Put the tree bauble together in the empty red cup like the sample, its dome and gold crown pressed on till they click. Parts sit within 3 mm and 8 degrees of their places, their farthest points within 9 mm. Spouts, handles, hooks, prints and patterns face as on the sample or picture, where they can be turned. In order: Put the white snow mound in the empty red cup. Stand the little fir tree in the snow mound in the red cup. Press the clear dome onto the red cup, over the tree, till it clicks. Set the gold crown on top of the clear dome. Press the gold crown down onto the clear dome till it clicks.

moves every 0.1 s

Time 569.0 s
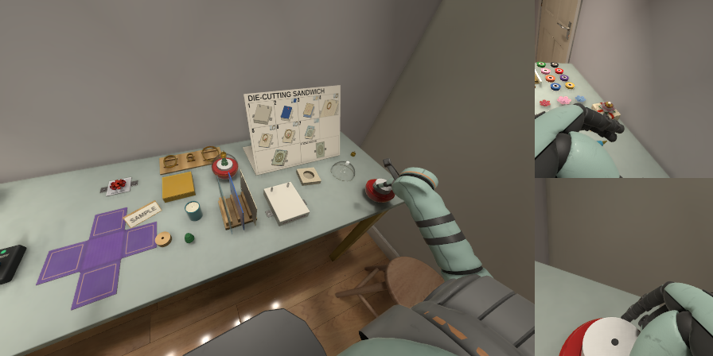C547 R614612354486585551596499529039t513504604i513573606m505538553e613600256 L404518267512544589598480496081t513510603i518411604m503411605e376529182 E476538

R483471499500492500500t500494500i500507500m500499502
R467471499500490500500i500506500m500499506e504493512
R457477500500489500500m500498506e501495515
R451485499500488501500m500499506e497499517
R449489499500488501500m500500504e495501518
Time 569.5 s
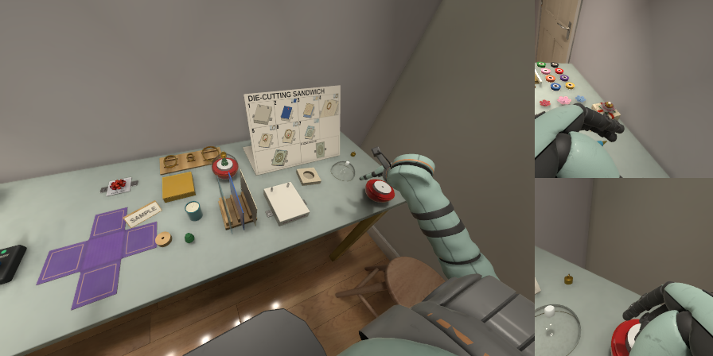C547 R592601354476585547588499547046t513498604i513579606m505536560e614597262 L404518267512544589598480496081t513510603i518411604m503411605e376529182 E476538

R448493499500488500500m500501503
R448494499500488500500t499501500
R448495499500488501500
R448495499500488501500
R448495497500488501500
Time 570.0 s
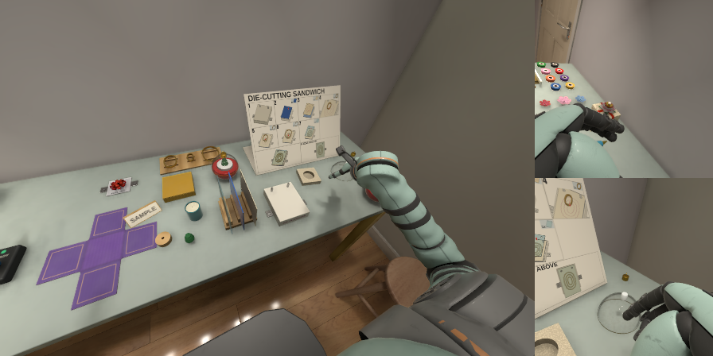C547 R563598354467585541576498565046t513499604i513579606m505537562e609599275 L404518267512544589598480496081t513510603i518411604m503411605e376529182 E476538

R448495495500488501500
R448495493500488501500
R448495490500488501500e478503526
R449495488500488500500e476503525
R450495486499488500500e472505523
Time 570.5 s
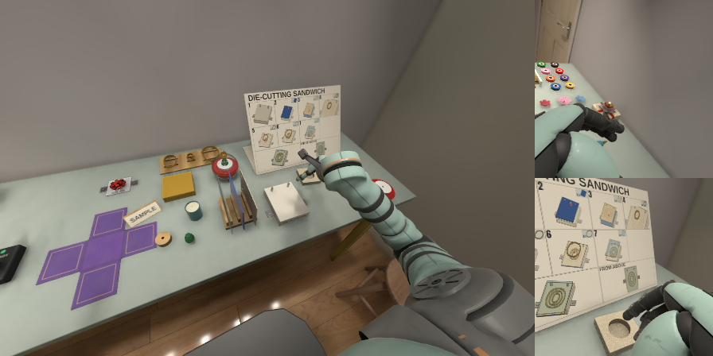C547 R535596349459585533560498580046t513499604i513579606m505537562e597601289 L404518267512544589598480496081t513510603i518411604m503411605e376529182 E476538

R450495484499488501500
R451495482500488501500
R452495480500488501500
R453495478500488501500
R454495476499488501500e464504512
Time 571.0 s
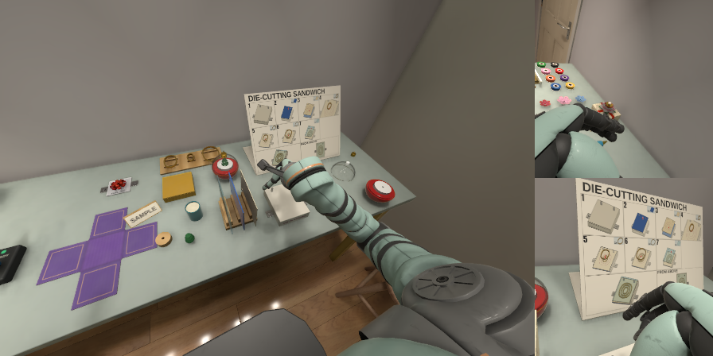C547 R507595338452585522540499592046t513499604i513579606m505537562e578605299 L404518267512544589598480496081t513510603i518411604m503411605e376529182 E476538

R456495474499488500500e463503510
R457494473500488500500e461504507
R457494472500488501500e461504504
R457495471500488501500
R458496470500488500500e456508490
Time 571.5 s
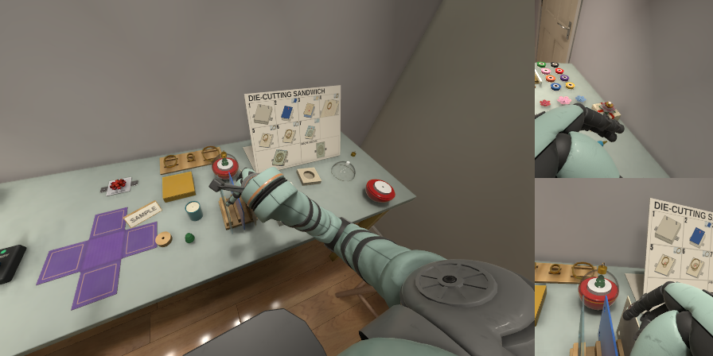C547 R482592323449585511519498598046t513499604i513579606m505537562e556607302 L404518267512544589598480496081t513510603i518411604m503411605e376529182 E476538

R458498470499489500500e454512480
R458502471499489501500e464508483
R460508472500488501500e481498498
R465519475500488501500e500490513
R472529480500489501500e511488519
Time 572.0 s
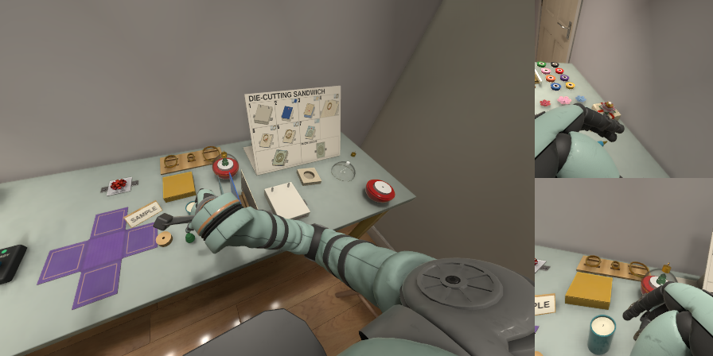C547 R460599308448585500497499600046t513499604i513579606m505537562e540609298 L404518267512544589598480496081t513510603i518411604m503411605e377529182 E476538

R484534489500490501500
R494534496499491501500
R499527499499493500500
R502518500499495500500
R503508500
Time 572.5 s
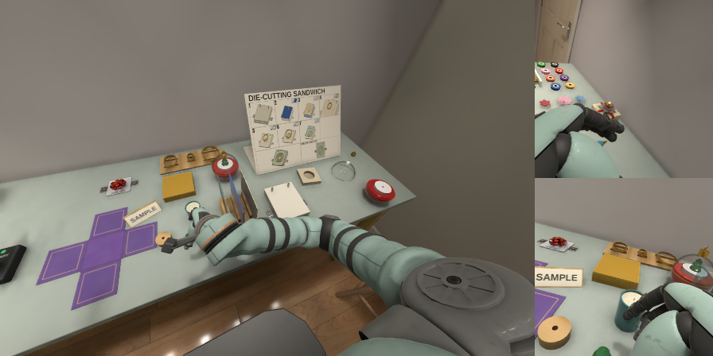C547 R456614305448585492484499599046t513499604i513579606m505537562e549606303 L404518267512544589598480496081t513510603i518411604m503411605e376529182 E476538

R502501500
hold
hold
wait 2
R502499500
hold
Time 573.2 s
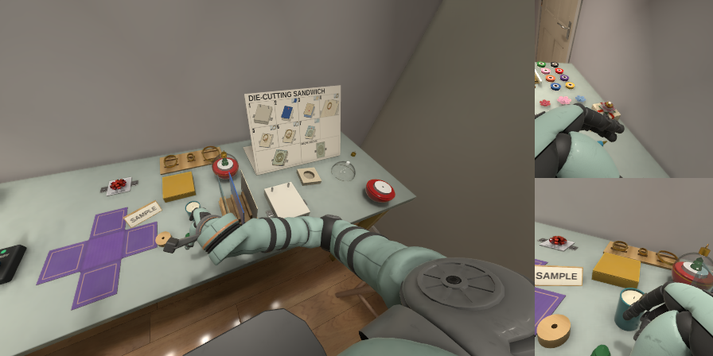C547 R456614305448585492484500599046t513499604i513579606m505537562e550606303 L404518267512544589598480496081t513510603i518411604m503411605e376529182 E476538

R502498500
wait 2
R498502500t500503500i500499500
R495505501t500508500i500493500
R494508501t500512500i500489500e499497503
R495510500t500511500i500490500
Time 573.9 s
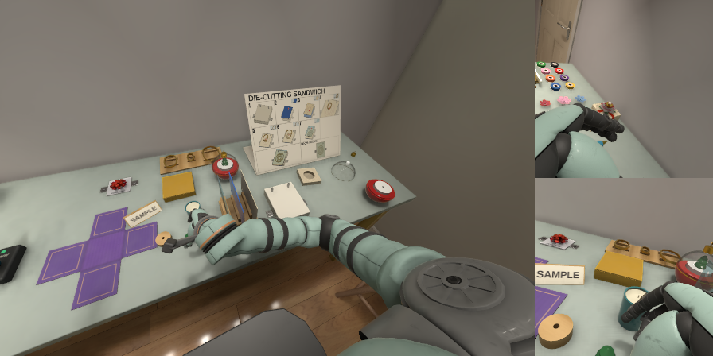C547 R454617306448585492484500599037t512505604i513573606m505537562e549606303 L404518267512544589598480496081t513510603i518411604m503411605e376529182 E476538

R498512500500500501500t500510500i500490500
R500512500t500502500i500498500
R501510500t500498500i500499500
R501508499t500502500i500498500
R501506499i500493499
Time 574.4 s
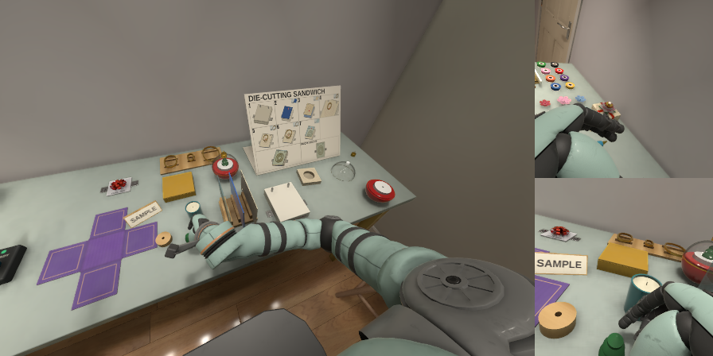C547 R453623306447585492484500599027t512511605i513566606m505537562e550607303 L404518267512544589598480496081t513510603i518411604m503411605e376529182 E476538

R501504499t500501500i500498500
Rt500502500i500497500
Rt500501500i500501500
Ri500501500
hold
R501499500t500503500i500497500
Rt500505500i500494500
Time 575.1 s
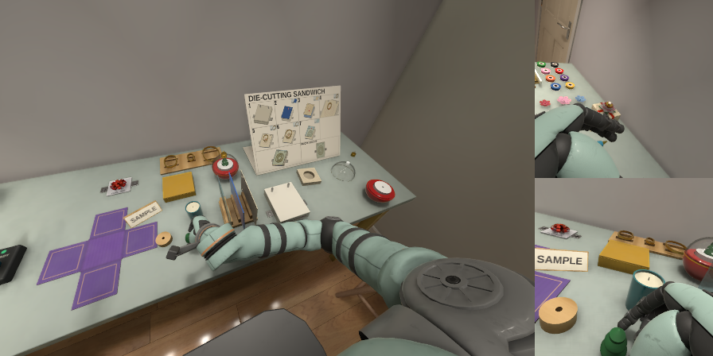C547 R453625306447585492484500599022t513515605i513563606m505537562e551607302 L404518267512544589598480496081t513510603i518411604m503411605e376529182 E476538

Rt500505500
Rt500505500i500494500
Rt500504500i500494500
Rt500504500i500494500
Rt500505500i500494500
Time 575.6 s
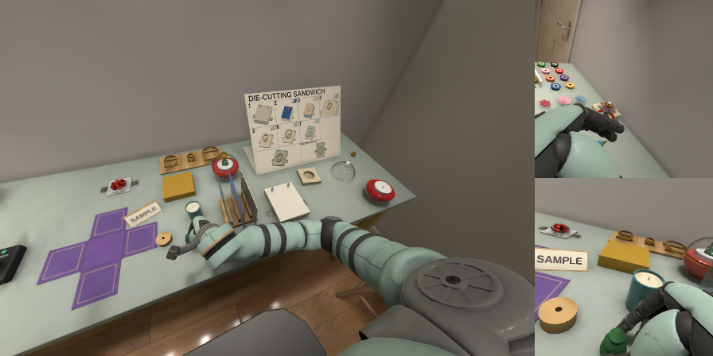C547 R453625306447585492484500599011t513522605i513554606m505537562e551607302 L404518267512544589598480496081t513510603i518411604m503411605e376529182 E476538

Rt500505500i501494500
Rt500503499i501495499
Rt500508497i501490496m500500498
Rt501514495i502486494m500500497
Rt501516495i502486494
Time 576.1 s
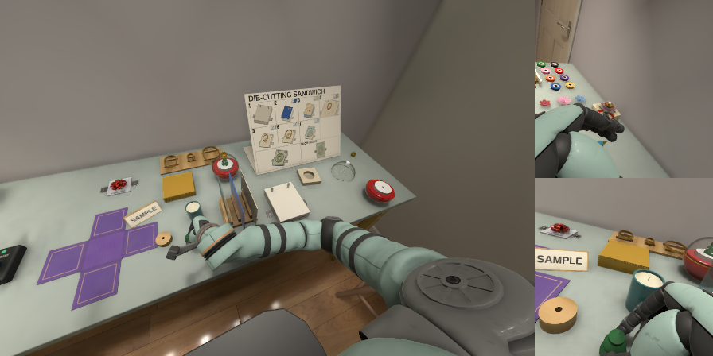C547 R453625306447585492484500599009t513523604i513551605m505537560e551607302 L404518267512544589598480496081t513510603i518411604m503411605e376529182 E476538

Rt501517495i502486495m500500497
hold
Ri503485495m500500497
Rt502516495i503484494
Rm500500497
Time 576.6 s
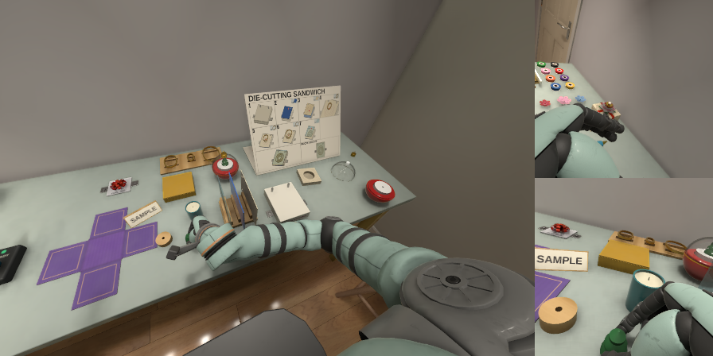C547 R453625306447585492484500599008t512524604i514551605m505537557e551607302 L404518267512544589598480496081t513510603i518411604m503411605e376529182 E476538

R501497499
R502492499500501500500m500500498
R502484500500503500500e494499501
R504473503500505500500m500501498e490499500
R508463507500508500500e488501497
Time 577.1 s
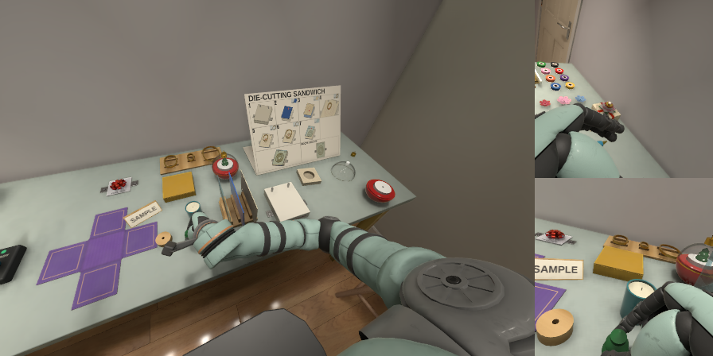C547 R454618307447585494489500599007t512524604i514551605m505537554e548607302 L404518267512544589598480496081t513510603i518411604m503411605e376529182 E476538

R515458514500510500500e489502497
R521458520501511500500e490502497
R525460525501511500500e491502496
R527462527500511500500e490501496
R528464528500512500500e487501495
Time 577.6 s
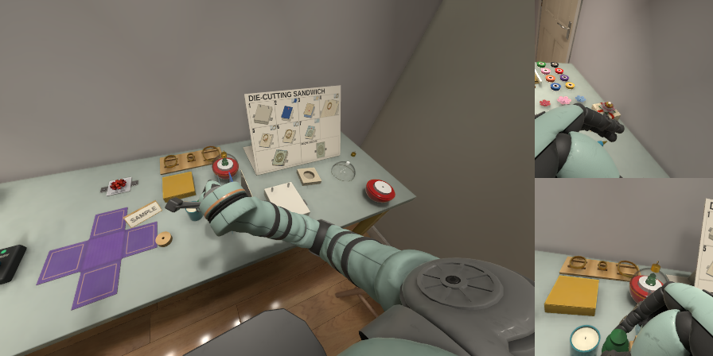C547 R465597319447585504508500600008t512524604i514551605m505538553e543608300 L404518267512544589598480496081t513510603i518411604m503411605e376529182 E476538

R530466529501512500500t503516495
R533469528501511500500e478507483
R538474526501511500500e463511466
R544481523501512499500e462509463
R548488519500513499500e473503476
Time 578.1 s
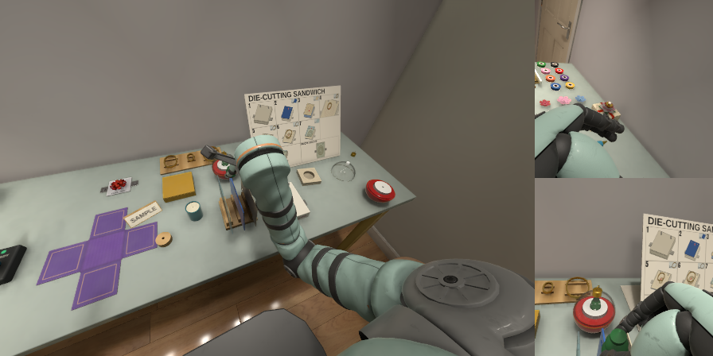C547 R485582334448584515528500596008t513524604i514551605m505538553e527612287 L404518267512544589598480496081t513510603i518411604m503411605e376529182 E476538

R551492517500513499500e487500489
R552496516501512499500e497501496
R552499514501512499500
R553501512501512499500
R553503510501512500500
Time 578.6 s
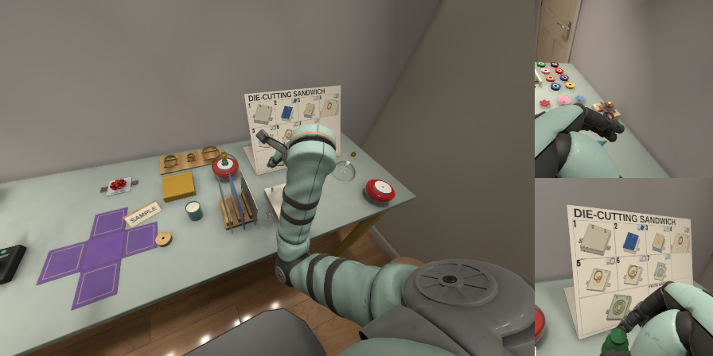C547 R512581342453585526549500587008t513524604i514551605m505538553e525612284 L404518267512544589598480496081t513510603i518411604m503411605e376529182 E476538

R553505509500512500500
R553507508500512499500e530508506
R553508507500512499500e538510505
R553509506500511500500e540510502
R552511505500511500500
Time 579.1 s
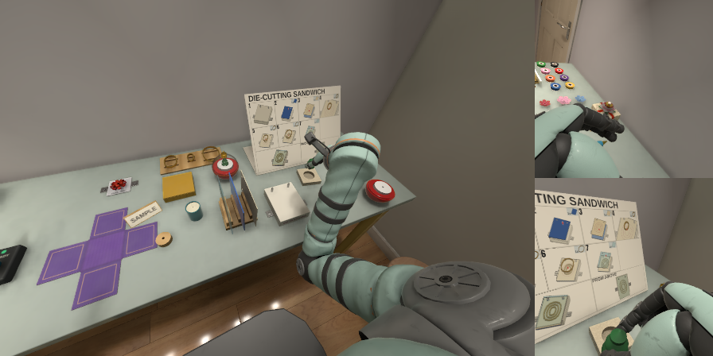C547 R541585347460584535566500575008t513524604i514551605m505538553e541617286 L404518267513544589598480496081t513510603i518411604m503411605e376529182 E476538

R552511504500512499500
R552511504501512499500e549507490
R551512504501511500500e552506486
R551512504500511500500e547503485
R551512504500511500500t503516495e542500484
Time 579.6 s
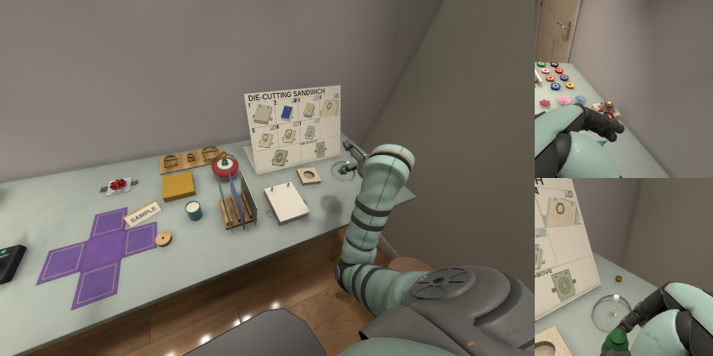C547 R570593350468585543581500559008t513524604i514551605m505538553e566620280 L404518267513544589598480496081t513510603i518411604m503411605e376529182 E476538

R550512504500511499500e538498482
R550512503500512499500e534497483
R550512503501512500500
R550512504501511500500
R549513504500511499500
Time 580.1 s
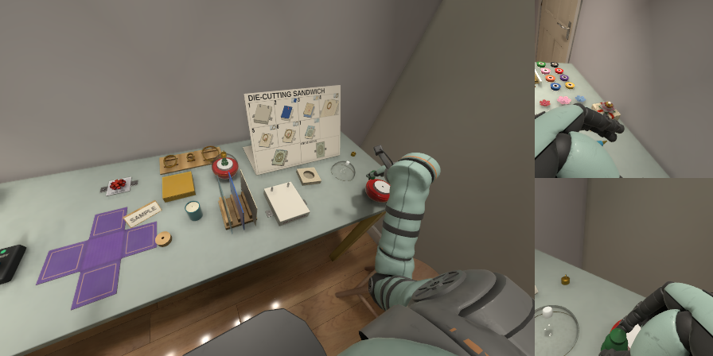C547 R598600353478584549591500541008t514524604i514551605m505538553e584618271 L404518267512544589598480496081t513510603i518411604m503411605e376529182 E476538

R542513503500510499500
R534513502500508500500e514495490
R523512501500506500500e510497491
R512510500501505500500
R505506500
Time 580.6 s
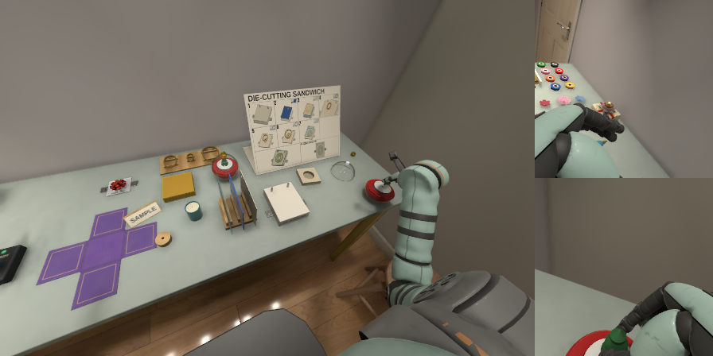C547 R614608354485585551596500527008t514524604i514551605m505538553e590617267 L404518267512544589598480496081t513510603i518411604m503411605e376529182 E476538

hold
hold
hold
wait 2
R499499499
R499499498
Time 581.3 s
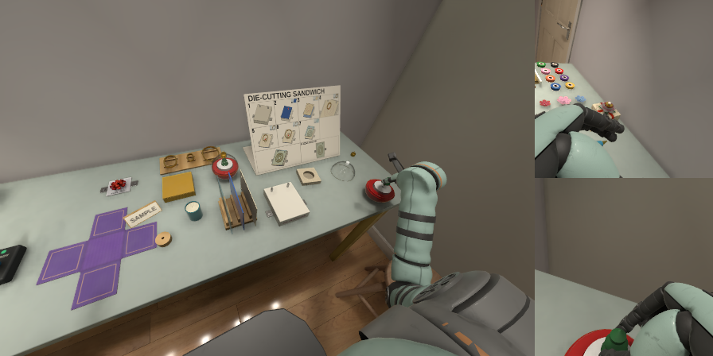C547 R614608354486584552596500527008t514524604i514551605m505538553e590617266 L404518267512544589598480496081t513510603i518411604m503411605e376529182 E476538

hold
R500498499
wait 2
R500500499500500499500
R500501499
R500502499501500499500
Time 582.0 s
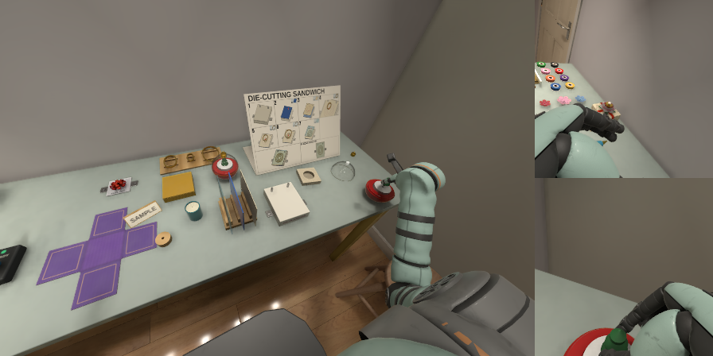C547 R614609354486585552596499527008t514524604i514551605m505538553e590617266 L404518267512544589598480496081t513510603i518411604m503411605e376529182 E476538

R500502500501500499500
R501503499
R501504499
R500504499
R500504499
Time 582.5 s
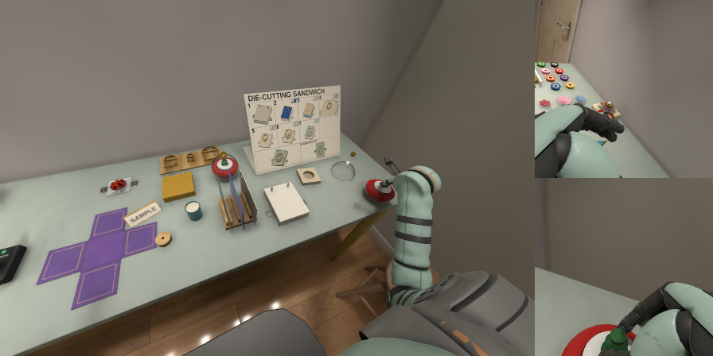C547 R614611354487584552596498527008t514524604i514551605m505538553e590618264 L404518267512544589598480496081t513510603i518411604m503411605e376529182 E476538

R500504499
R500505499
R500506500t500515496
R501506500
R501506500
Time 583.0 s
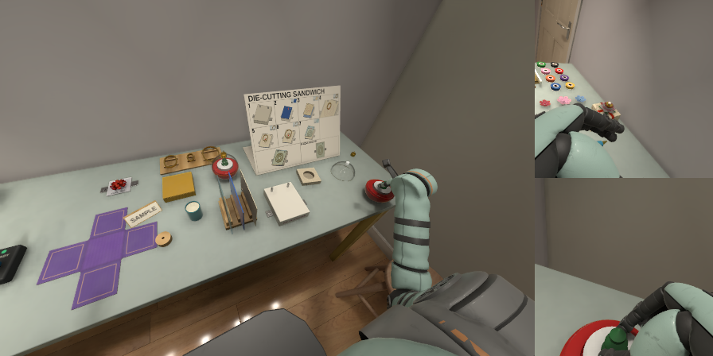C547 R614614354487584553596498527008t515524604i514551605m505538553e590618263 L404518267512544589598480496081t513510603i518411604m503411605e376529182 E476538

R501507500500500500500
R501509501
R501511501
R501500501
hold
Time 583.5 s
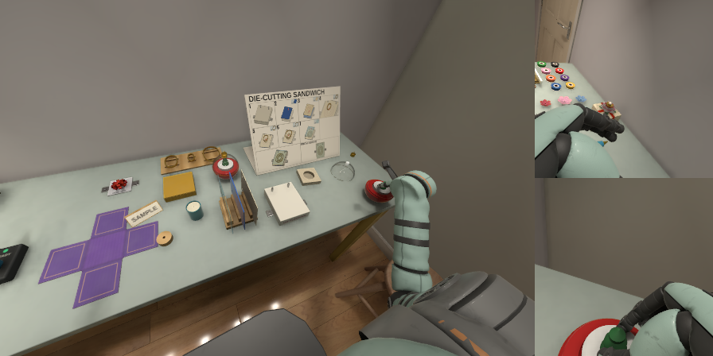C547 R615614355487584553596498527008t515524604i514551605m505538553e590618263 L404518268513544589598480496081t513510603i518411604m503411605e376529183 E476538

hold
R501501499
hold
hold
hold
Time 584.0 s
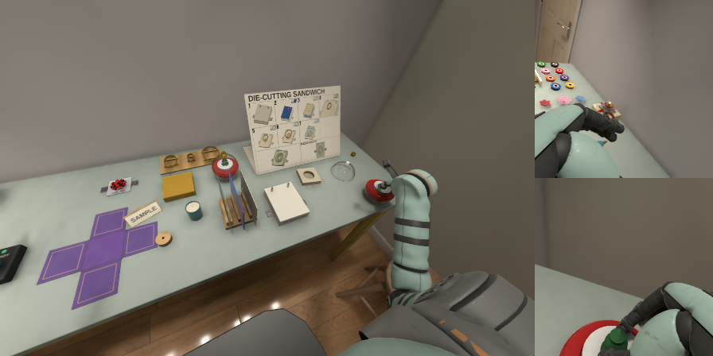C547 R614614354487584553596498527008t515524604i514551605m505538553e590618262 L404518268512544589598480496081t513510603i518411604m503411605e376529182 E476538

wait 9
Rt501516495
hold
hold
hold
R500500500t500511497i501489497
R500499500t500503499i500497499
Rt500499500i500501500
R501498499t500499500i500501500
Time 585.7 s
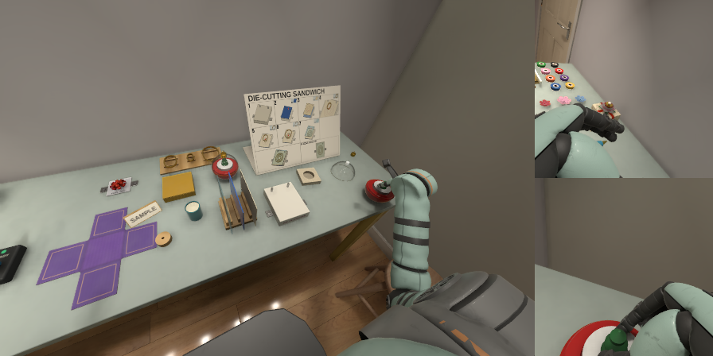C547 R614614354487584553596498527010t515522604i514552605m505538553e589618263 L404518267512544589598480496081t513510603i518411604m503411605e376529182 E476538

R500490499t500498500i500502500
R498482502t500498500i500502500
R489478512t500494500i500508500m500499502
R480479522499500500500t499494500i500508500m500499505e490494535
R473485530t499497500m500498506e487493537
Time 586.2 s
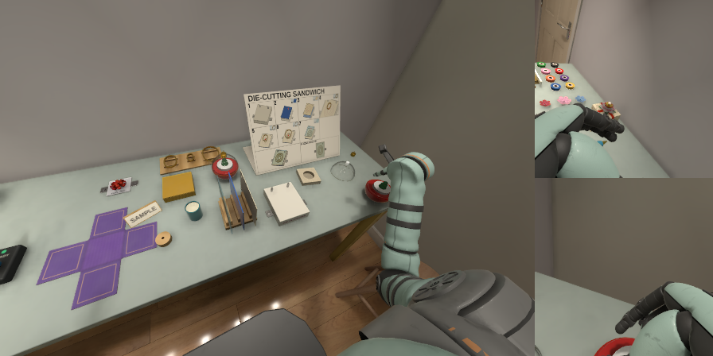C547 R608605362487585552596498527019t514517604i514560605m505537556e587616273 L404518267512544589598480496081t513510603i518411604m503411605e376529182 E476538

R470493533499500501500i499503500m500499506e484493534
R470498534t499500500m500500505e483492530
R472500532e485492526
R476503526t499500500e488493520
R481506520500500501500m500500501e491495513
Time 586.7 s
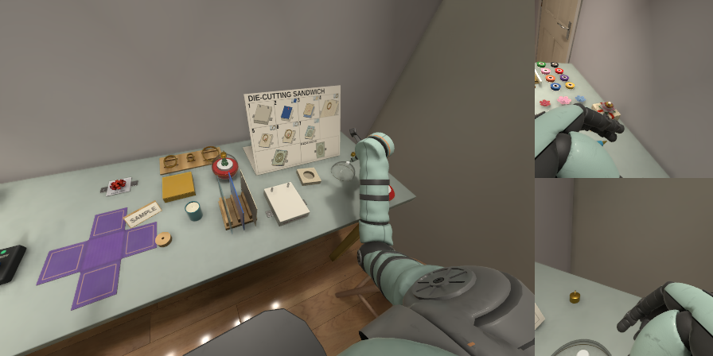C547 R593606379487585551596499527020t513517604i513562605m506537562e579613288 L404518267512544589598480496081t513510603i518411604m503411605e376529182 E476538

R489508512
R496509505
R499506500
hold
hold
hold
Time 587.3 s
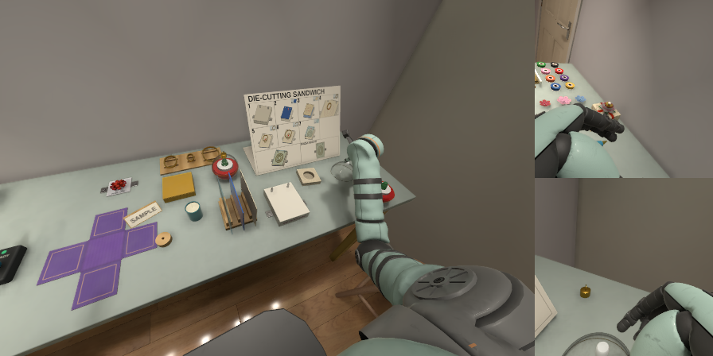C547 R591609381486585551596500527020t513517604i513562605m506536562e577612289 L404518267512544589598480496081t513510603i518411604m503411605e376529182 E476538

R501502504
R501506509
R501510507500501500500
R501512503
R501510500
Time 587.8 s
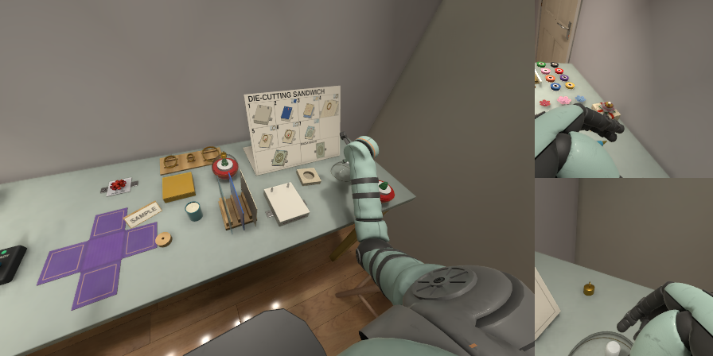C547 R591614384486585551597500526020t513517604i513562605m506536562e578612290 L404518267512544589598480496081t513510603i518411604m503411605e376529182 E476538

R501506499
R500502499
R500500499
hold
hold
Rt500503500i500497500
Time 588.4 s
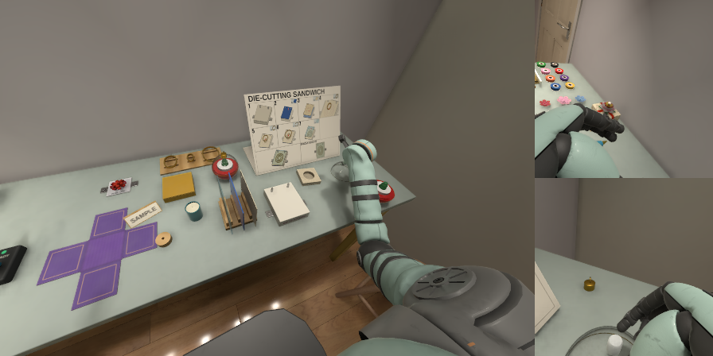C547 R591616384486585551597500526020t513517604i513562605m506536562e578612289 L404518267512544589598480496081t513510603i518411604m503411605e376529182 E476538

Rt500505500i500494500
Rt500505500
Rt500505500i500494500
Rt500504500i500494500
Rt500504500i501494500
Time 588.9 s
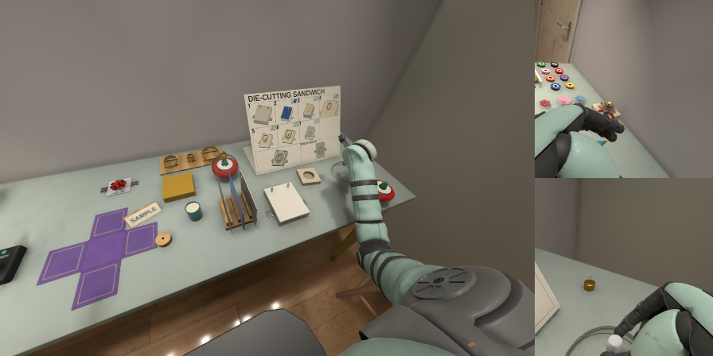C547 R591616384486585551597500526009t513523604i513553606m506536562e578612289 L404518267512544589598480496081t513510603i518411604m503411605e376529182 E476538

Rt500504500i501494500
Rt500504500i501494500
Rt499504500i500494500
Rt500503499i500495498
Rt501511496i502489495m500500498
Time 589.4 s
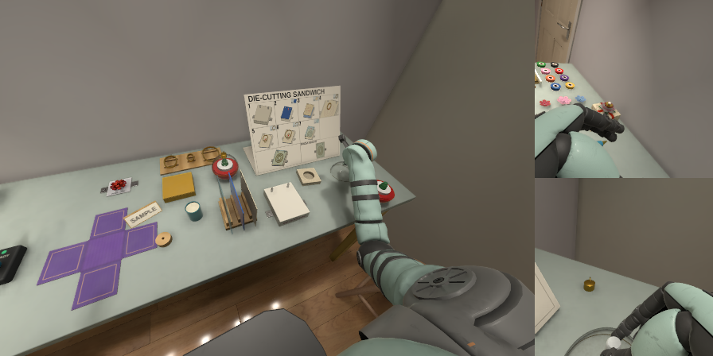C547 R591616385486585551597500526004t513525605i513548606m506536562e578612289 L404518267512544589598480496081t513510603i518411604m503411605e376529182 E476538

Rt502518493i503483492m500500497
Rt502519493i503483492
Rt502519493i503482492m500500497
Rm500500497
Rt501517494
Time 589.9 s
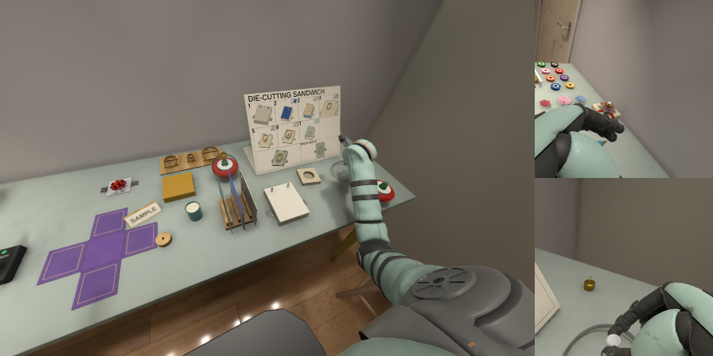C547 R591616385486585551597500526002t513528604i518548606m506536557e578612289 L404518267512544589598480496081t513510603i518411604m503411605e376529182 E476538

Rm500500497
R500497499
R501489499
R502479497t502515495i498484493m500500498e501496507
R507467491t505509498i497490496e501495508
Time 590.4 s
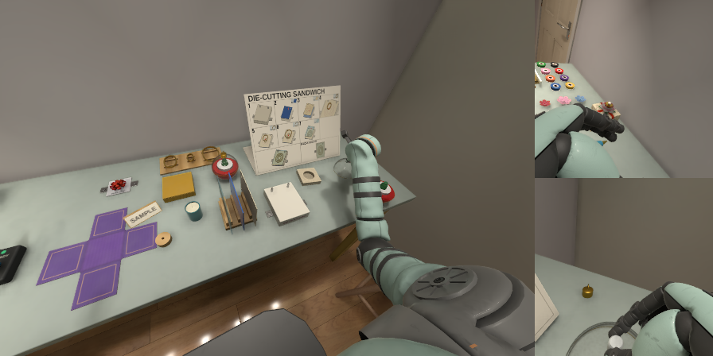C547 R592610383486585551597500526002t510528604i515548605m506537554e578611290 L404518267512544589598480496081t513510603i518411604m503411605e376529182 E476538

R513459483500500501500t507507498i498492497m500501498e498495509
R517457477499500501500t506510497i502491496e498495508
R520461472t503513496i502489496
R525469468499500500500t500515495i502487495
R528478464499500501500t499516494i502485494
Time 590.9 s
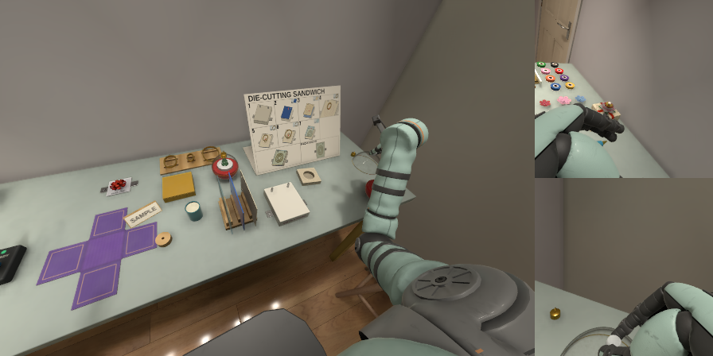C547 R603590369485585550596502527003t516527604i514548605m506537553e577610294 L404518267512544589598480496081t513510603i518411604m503411605e376529182 E476538

R529494462t500518494i503483493e507507486
R527510464499500500500t500518493e513512473
R522520471498500500500i503482492e513513469
R515523480
R508520489t500515495i502485494
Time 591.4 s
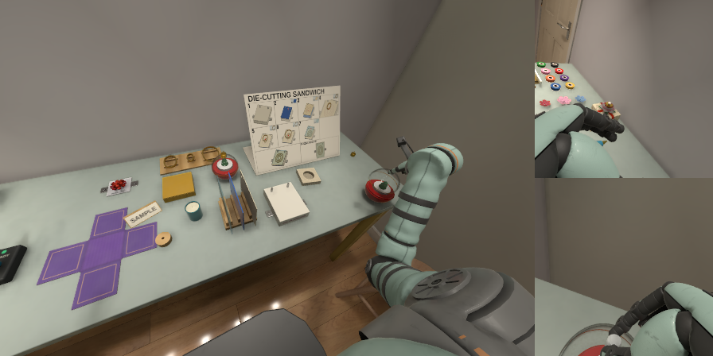C547 R614599354484586548596503527002t514528604i518548606m506537553e582615281 L404518267512544589598480496081t513510603i518411604m503411605e376529182 E476538

R503514496t500509498i498489496
R501507499t502507498i497491496
Ri499491497
Ri501492497
hold
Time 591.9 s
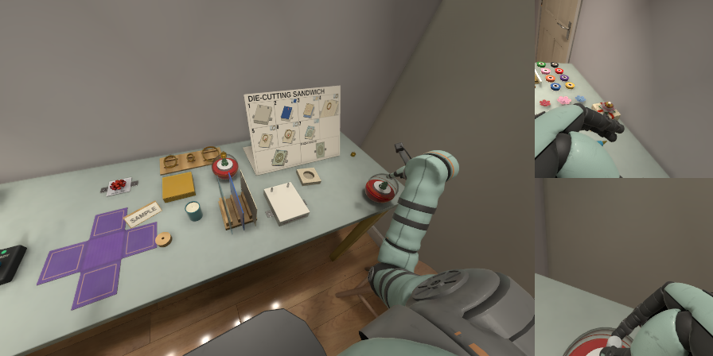C547 R614602354484586548596503527004t514527604i513548605m506537553e583617276 L404518267512544589598480496081t513510603i518411604m503411605e376529182 E476538

hold
R499500500500500499500
R499501500500500497500
R499502499500500497500
R499502499500500497500
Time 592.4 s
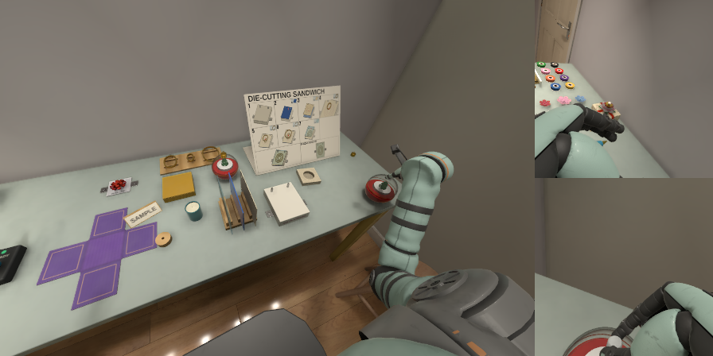C547 R614603354488587548596499526004t514527604i513548605m506537553e584617275 L404518267512544589598480496081t513510603i518411604m503411605e376529182 E476538

R500502499
R500503499
R500504499
R500503499
R501503499
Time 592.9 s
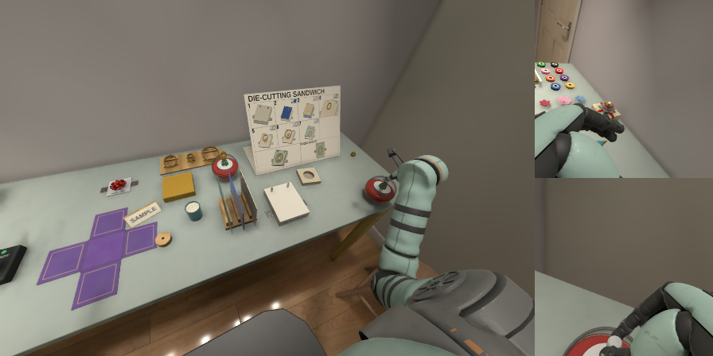C547 R614605354489587548596498527004t514527604i513548605m506537553e584618273 L404518267512544589598480496081t513510603i518411604m503411605e376529182 E476538

R501504500t500509497i502491497
R501506500t500511496i502489496
R501508500t499513496i502487496
R501510501t499515495i502486494
R501512502t499517494i502483493
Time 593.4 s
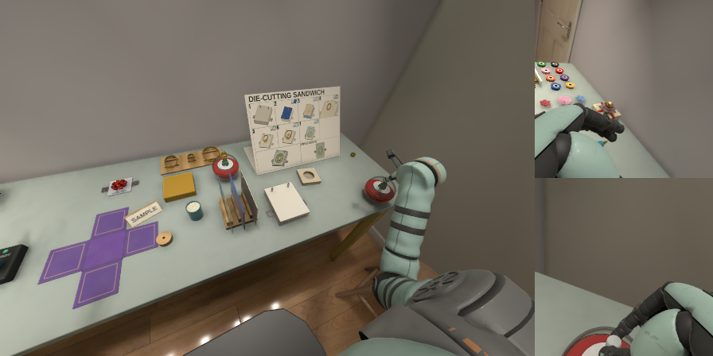C547 R614606355489586549596497526003t516526604i514548605m506537553e585618273 L404519268512544589598480496081t513510603i518411604m503411605e376529183 E476538

R502514502t500519494i503482492
R502515502
R502502502500500500500
R502502502499500501500t500519493
R501503502499500501500 L503498502
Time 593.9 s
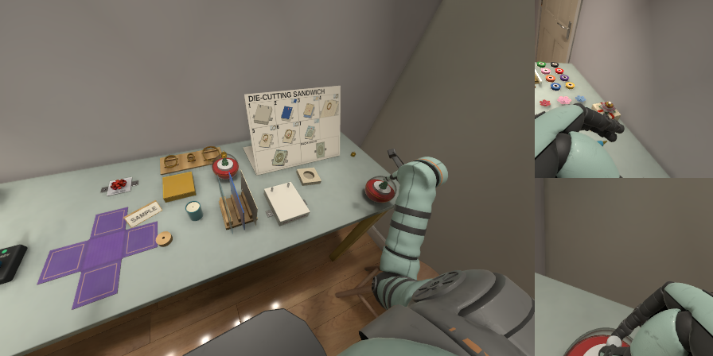C547 R614605354489586549596497527003t515527604i513547605m506537553e584618272 L404518268512544589598480496081t513510603i518411604m503411605e376529182 E476538

hold
hold
hold
R500501500t500517494i503483493
R500499500t499508498i501492498
